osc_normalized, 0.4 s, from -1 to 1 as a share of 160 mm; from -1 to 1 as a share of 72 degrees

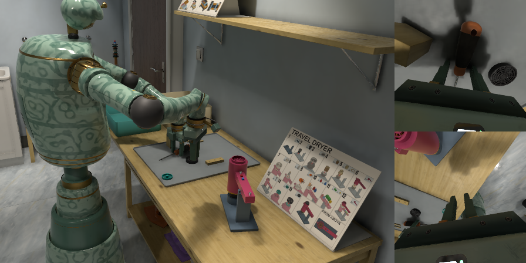R 376 -376 210, 0 1 -100, -75 -66 -1, 19. L 493 46 19, 0 0 -100, 32 -95 0, 48. Base. Camera -168 -1437 792, 43 82 -38, 89 -45 3

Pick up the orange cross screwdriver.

[0.000, 0.000, 0.000, 0.000, 0.000, 0.000, 0.66, 0.003, 0.001, 0.003, 0.000, 0.001, -0.004, 1.00, 0.000, 0.000, 0.000]
